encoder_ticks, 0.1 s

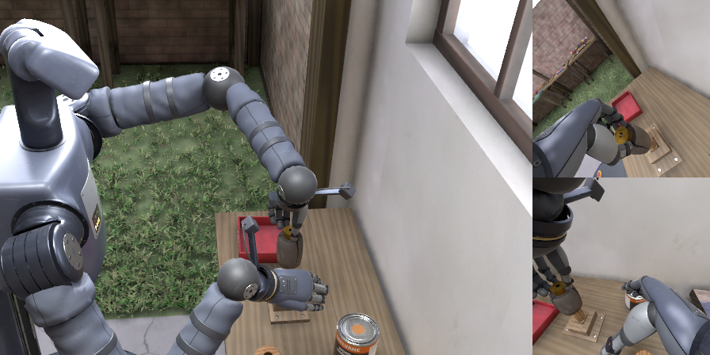R joints 20 19 -10 128 36 -89 51, 502 -114 207, 7 61 -79, 99 -11 0, 96, tips 15 -12 123, 21 106 124, 4 106 125, -13 107 122, -28 104 102. L joints 104 2 -107 76 93 -112 155, 531 34 228, -1 -1 -100, -8 -100 1, 26, tips 16 -26 124, 21 -67 125, 3 -68 126, -12 -62 122, -28 -64 109. Torso joints 529. Base. Camera 294 -1014 1117, 13 81 -57, 99 -13 4
2279,2269,1938,3501,2461,1033,2631,96,15,-12,123,21,106,124,4,106,125,-13,107,122,-28,104,102,3230,2065,833,2918,3110,779,3814,26,16,-26,124,21,-67,125,3,-68,126,-12,-62,122,-28,-64,109,529,0,0,2048

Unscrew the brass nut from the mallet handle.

2280,2269,1938,3502,2461,1031,2632,96,15,-12,123,21,106,124,4,106,125,-13,107,122,-28,104,102,3272,2081,795,2990,3089,849,3725,33,16,-22,124,21,-71,125,3,-72,126,-12,-67,122,-28,-69,109,528,0,0,2048
